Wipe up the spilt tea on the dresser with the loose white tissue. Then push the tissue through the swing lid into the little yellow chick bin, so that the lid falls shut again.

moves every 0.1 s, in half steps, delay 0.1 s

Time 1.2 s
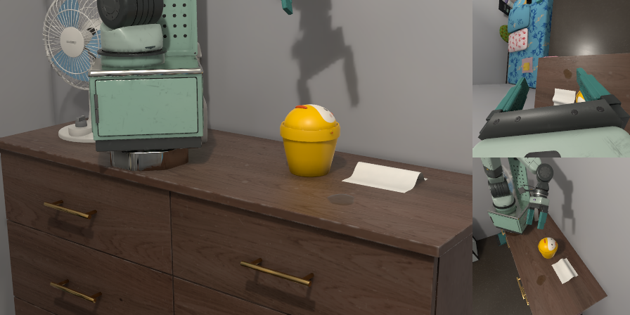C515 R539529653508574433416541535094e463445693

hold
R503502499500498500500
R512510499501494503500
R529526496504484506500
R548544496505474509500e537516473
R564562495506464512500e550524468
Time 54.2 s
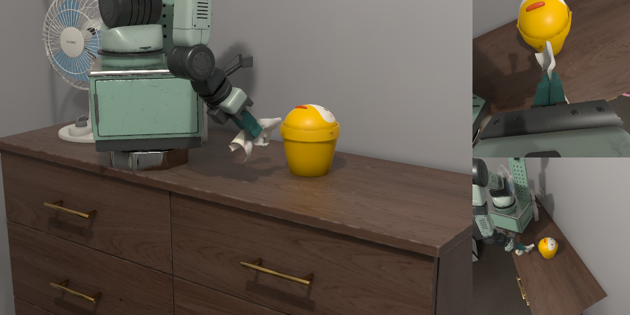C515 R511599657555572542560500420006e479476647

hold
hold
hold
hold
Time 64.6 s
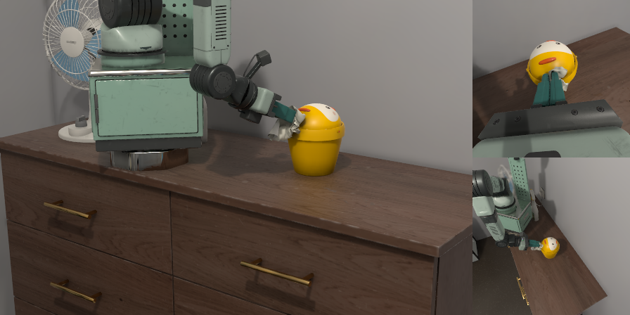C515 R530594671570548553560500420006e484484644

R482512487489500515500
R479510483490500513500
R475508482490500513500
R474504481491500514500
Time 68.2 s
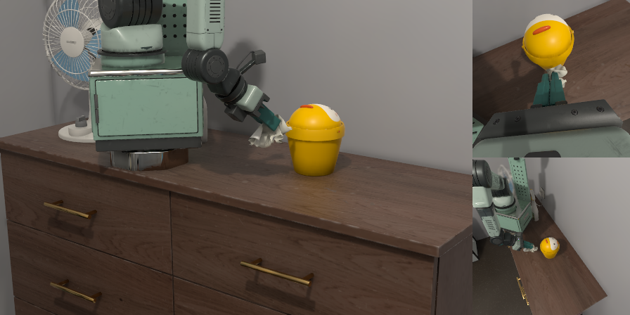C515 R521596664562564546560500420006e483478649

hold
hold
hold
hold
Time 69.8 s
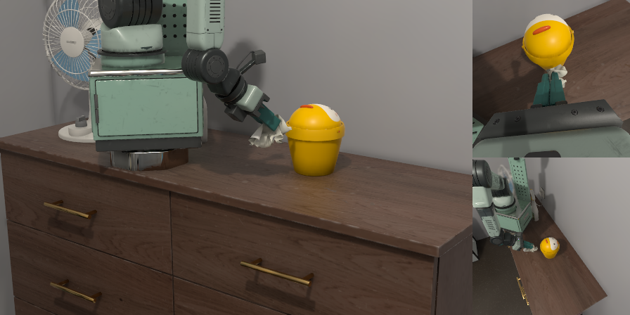C515 R521596664562564546560500420006e483478649

hold
hold
hold
hold
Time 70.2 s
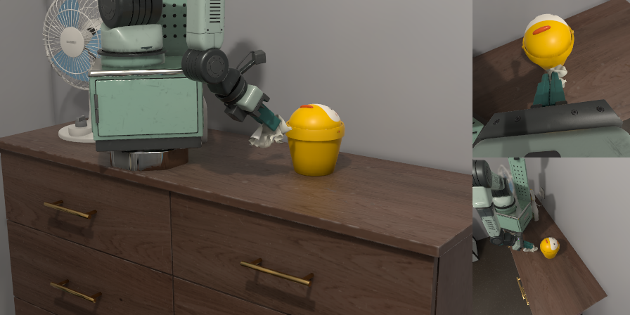C515 R521596664562564546560500420006e483478649

hold
hold
hold
hold
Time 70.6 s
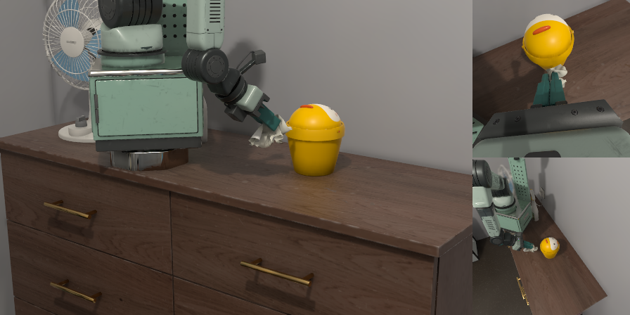C515 R521596664562564546560500420006e483478649

hold
hold
hold
hold
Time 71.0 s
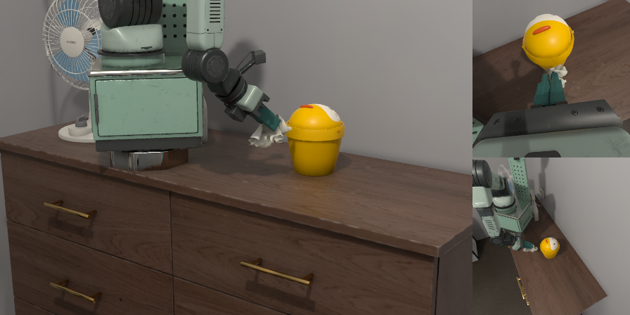C515 R521596664562564546560500420006e483478649

hold
hold
hold
hold
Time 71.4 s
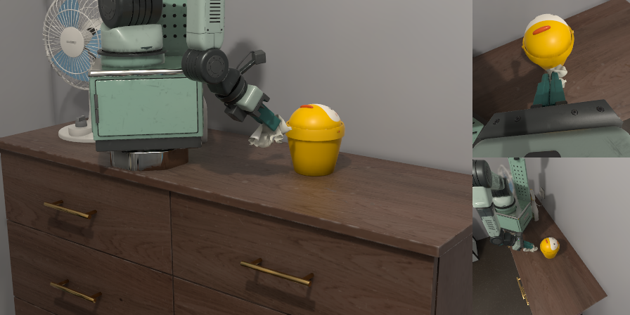C515 R521596664562564546560500420006e483478649

hold
hold
hold
hold
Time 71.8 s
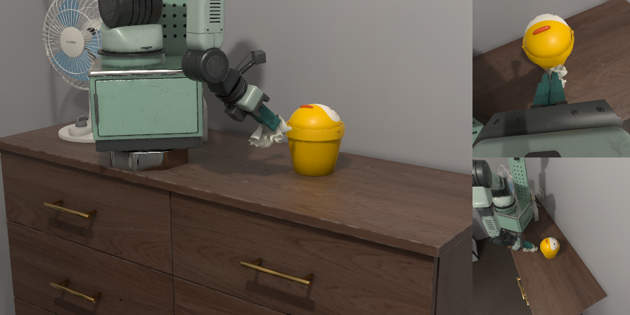C515 R521596664562564546560500420006e483478649

hold
hold
hold
hold
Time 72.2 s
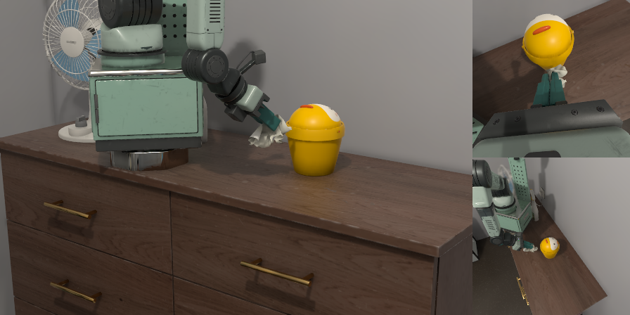C515 R521596664562564546560500420006e483478649

hold
hold
hold
hold
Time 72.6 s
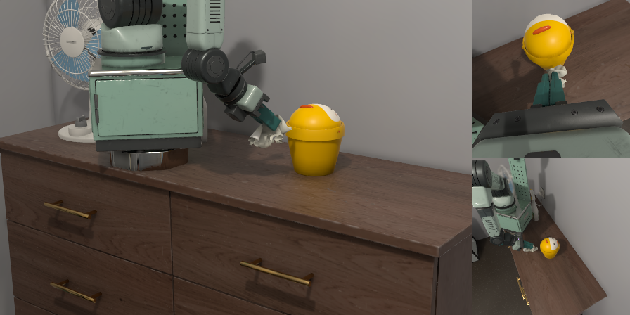C515 R521596664562564546560500420006e483478649

hold
hold
hold
hold
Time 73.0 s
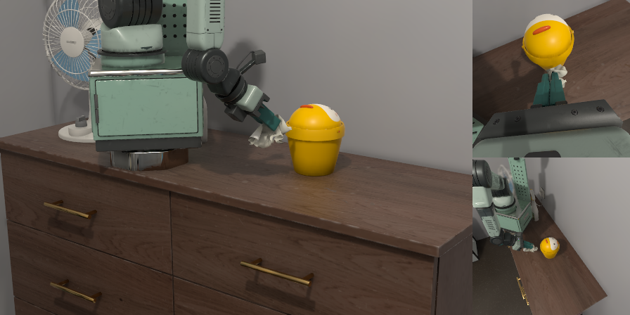C515 R521596664562564546560500420006e483478649

hold
hold
hold
hold
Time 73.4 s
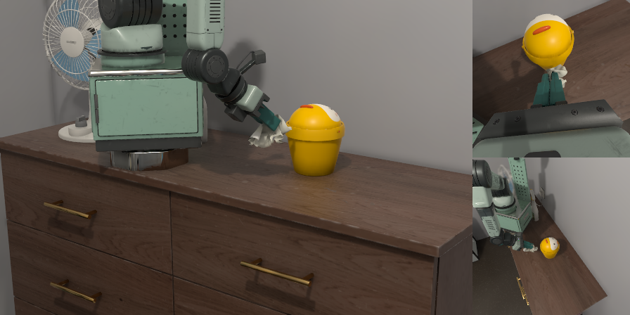C515 R521596664562564546560500420006e483478649

hold
hold
R503500499495498506500
R504500500489496515500
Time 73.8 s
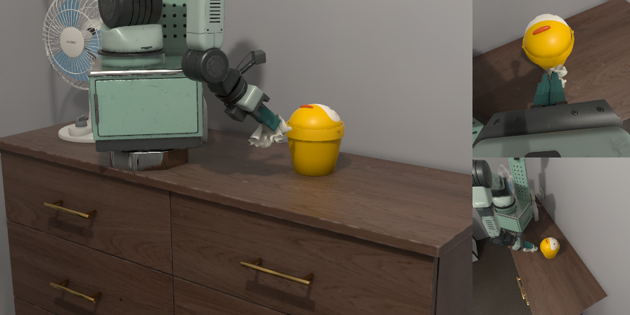C515 R521596664561564546560500420006e483477649

R509498500483494521500
R510496498479492526500
R511496496476492526500
R511496496476492526500
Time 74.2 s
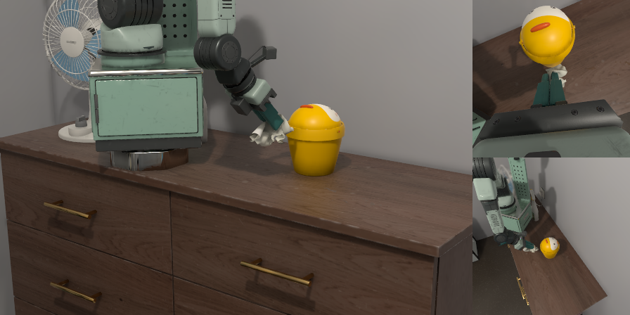C515 R523596664548578540564499423006e487470660

R511494496479492526500
R511494496479492526500
R510496498480494524500
R512496503482494520500
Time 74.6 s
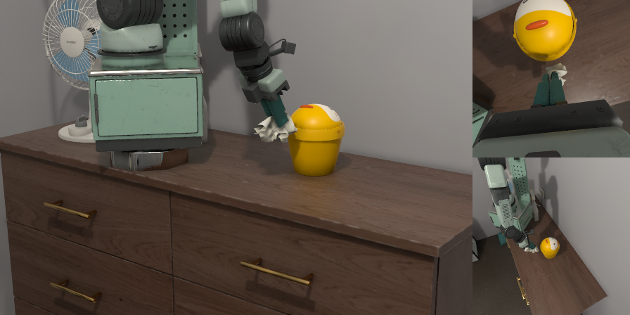C515 R525595663531590529568500427006e491465673

R517498510483496516500
R521502517488498512500
R523504522491500509500
R521506521492500507500
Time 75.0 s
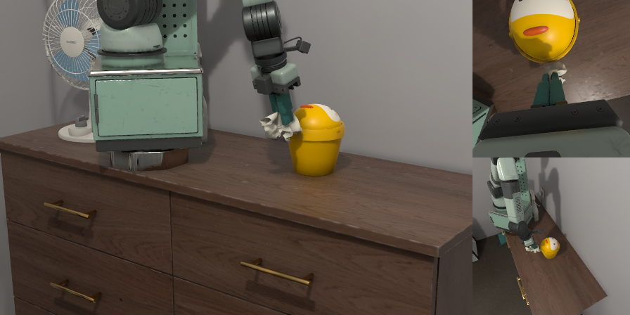C515 R529595666521596520570500428006e496465682

R516510517495500506500
R512514512
hold
hold
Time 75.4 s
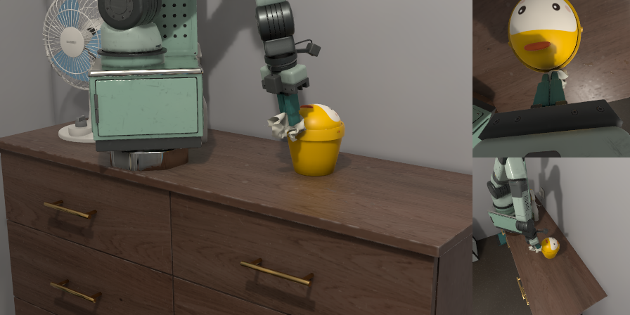C515 R532597669517597517569500428006e499466686

hold
hold
hold
hold
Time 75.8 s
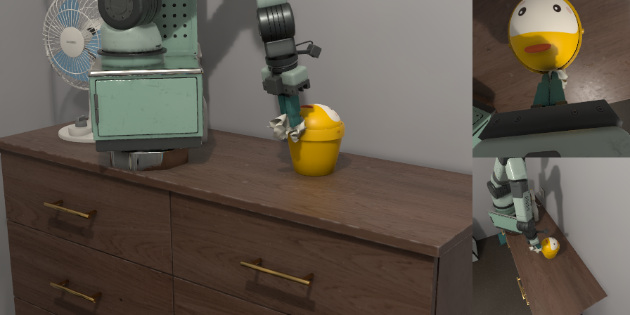C515 R532597669517597517569500428006e499466686

hold
hold
hold
hold
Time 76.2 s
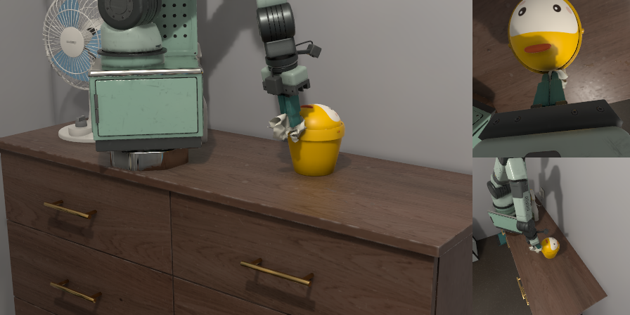C515 R532597669517597517569500428006e499466686

hold
hold
hold
hold
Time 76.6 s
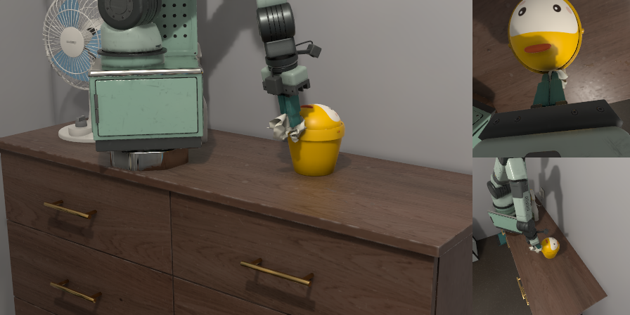C515 R532597669517597517569500428006e499466686

hold
hold
hold
R506496505502500496500
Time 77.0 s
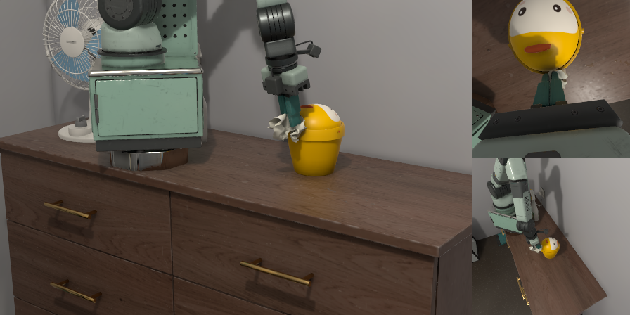C515 R532597669517597517569500428006e499466686

R514492513505500494500
R515486516512500488500
R514484513517500482500e480496468
R510484511522500477500e475500450
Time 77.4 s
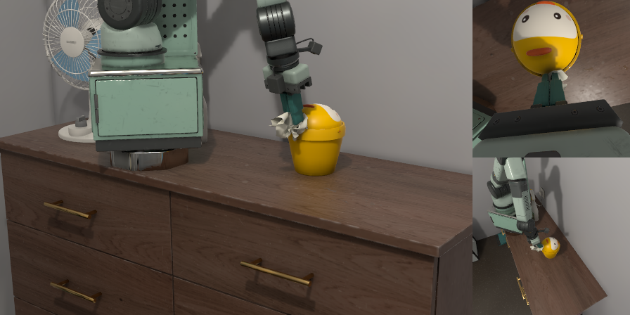C515 R534595671523595522569500428006e496465682

R510488511525500474500e477508441
R509492509529500472500e479518432
R510494507530500470500e485526433
R508492506528500469500
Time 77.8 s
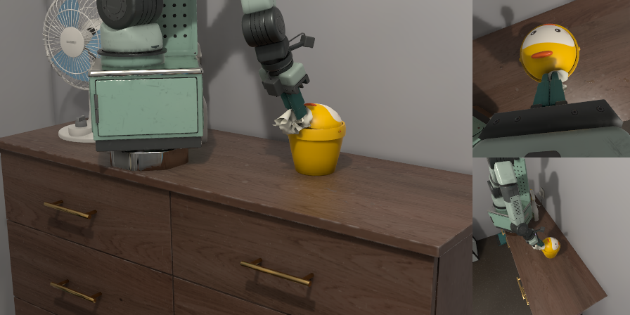C515 R536593673540583538569500428006e492468669

R508492506528500469500
R507494508527500471500
R507494508529500472500
R507492508529500472500
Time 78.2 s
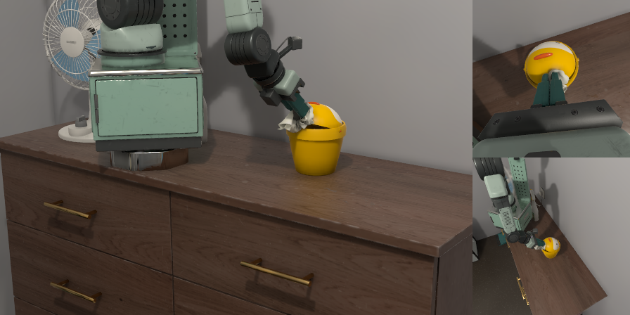C515 R538591675555564553569500428006e490476657

R509488509527500471500
R511486510527500471500
R515484511527500471500
R514486513525500476500
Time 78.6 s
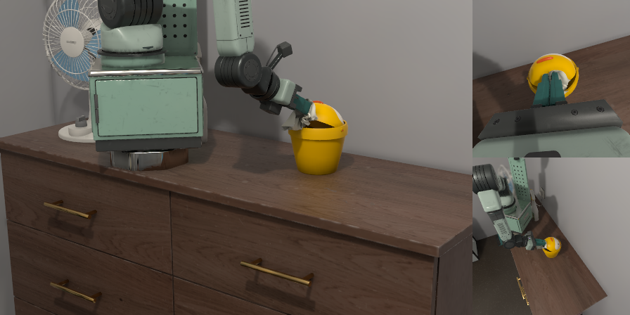C515 R540589676566540563569500428006e489486646

R512488512517500482500
R507494508510500489500
R503498504
hold
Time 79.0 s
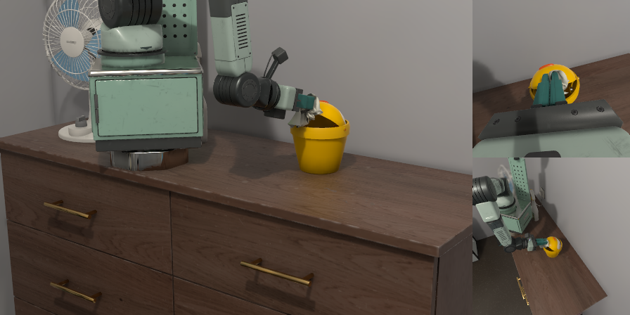C515 R542587679570526567569500428006e488491642

hold
hold
hold
hold
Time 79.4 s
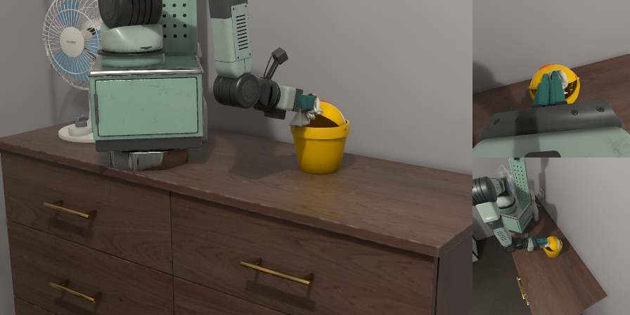C515 R542587679570526567569500428006e488491642

hold
hold
hold
hold
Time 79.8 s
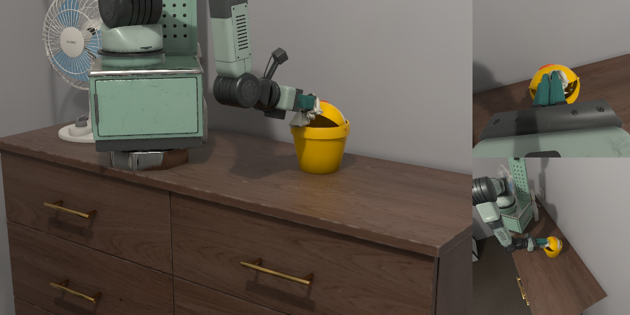C515 R542587679570526567569500428006e488491642

hold
hold
hold
hold
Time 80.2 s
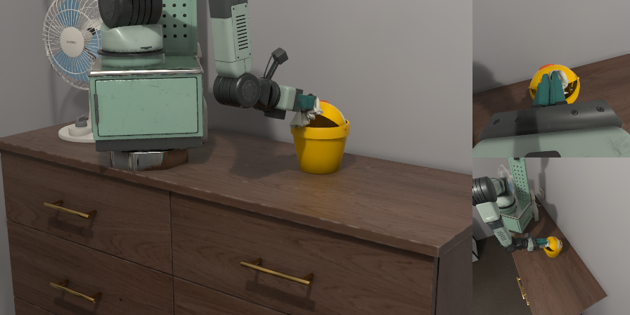C515 R542587679570526567569500428006e488491642

hold
hold
hold
hold
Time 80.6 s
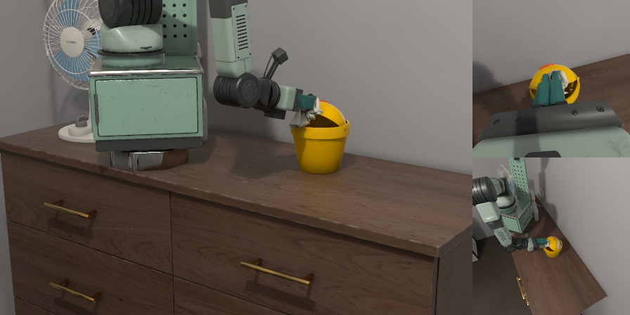C515 R542587679570526567569500428006e488491642

hold
hold
hold
hold
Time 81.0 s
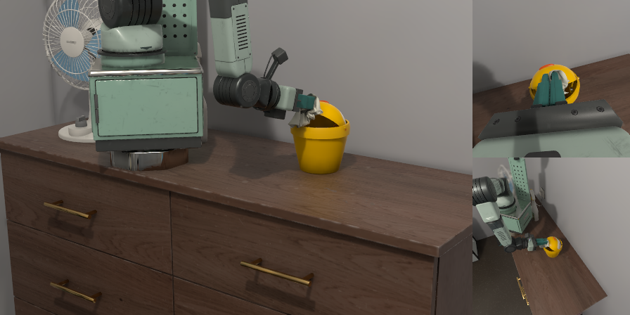C515 R542587679570526567569500428006e488491642

hold
hold
hold
hold
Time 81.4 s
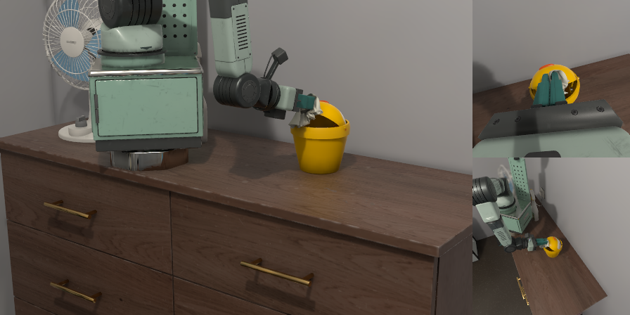C515 R542587679570526567569500428006e488491642

hold
hold
hold
hold
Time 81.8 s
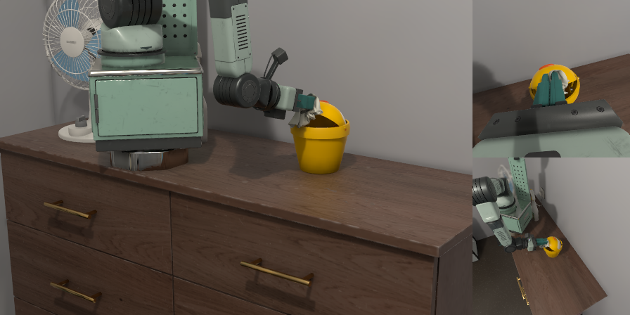C515 R542587679570526567569500428006e488491642

hold
hold
hold
hold
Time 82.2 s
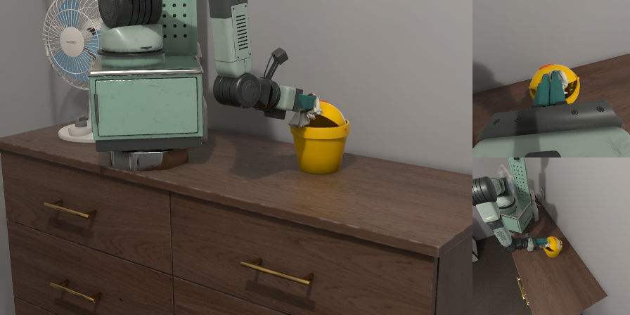C515 R542587679570526567569500428006e488491642

hold
hold
hold
hold
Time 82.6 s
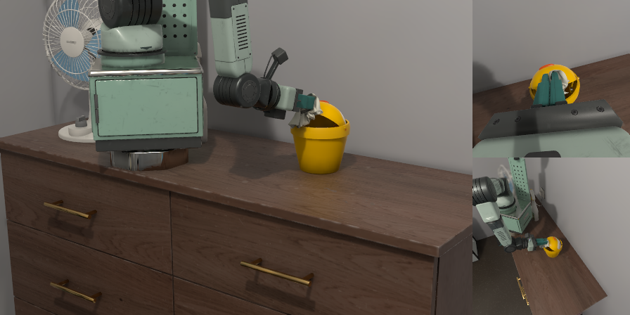C515 R542587679570526567569500428006e488491642

hold
hold
hold
hold
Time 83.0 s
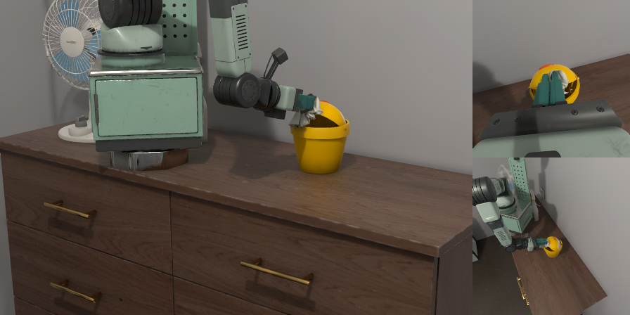C515 R542587679570526567569500428006e488491642

hold
hold
hold
hold
